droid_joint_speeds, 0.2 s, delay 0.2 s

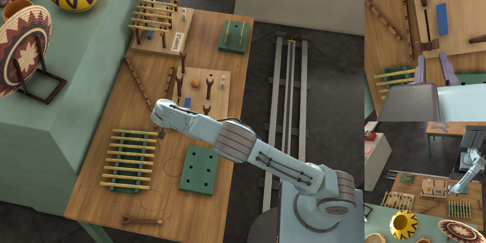R joints -4 53 -33 82 -22 44 67, 648 -265 135, 4 -57 -82, -100 -8 0, 26. Torso joints 508. Base. Camera 453 476 1294, 10 -52 -85, -98 -19 0

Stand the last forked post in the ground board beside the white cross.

[0.05, -0.13, 0.08, -0.07, -0.16, 0.19, -0.05, 0.64, -0.001, 0.000, 0.000, 0.00]
